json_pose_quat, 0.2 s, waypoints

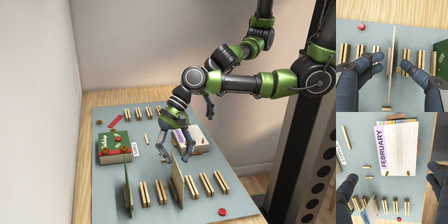R 419 -17 970, 15 0 -99, -99 -1 -15, 120, tips 0 -69 146, 12 68 147, -12 68 147. L 540 217 964, 0 47 -88, 100 0 0, 28, tips 0 23 146, 12 -22 147, -12 -23 147. Base. Camera 726 867 1484, -21 -85 -48, -97 23 1
{"right": {"position": [0.419, -0.017, 0.970], "rotation": [0.053, -0.707, 0.703, -0.053], "gripper": 0.120, "thumb": [0.000, -0.069, 0.146], "index": [0.012, 0.068, 0.147], "middle": [-0.012, 0.068, 0.147]}, "left": {"position": [0.540, 0.217, 0.964], "rotation": [0.171, -0.686, -0.686, -0.170], "gripper": 0.028, "thumb": [0.000, 0.023, 0.146], "index": [0.012, -0.022, 0.147], "middle": [-0.012, -0.023, 0.147]}, "base": [0.000, 0.000, 0.000]}

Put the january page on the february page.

{"right": {"middle": [-0.012, 0.068, 0.146]}, "left": {"position": [0.541, 0.217, 0.938], "rotation": [0.169, -0.686, -0.686, -0.171], "gripper": 0.019, "thumb": [0.000, 0.018, 0.146], "index": [0.012, -0.016, 0.147], "middle": [-0.012, -0.018, 0.147]}}
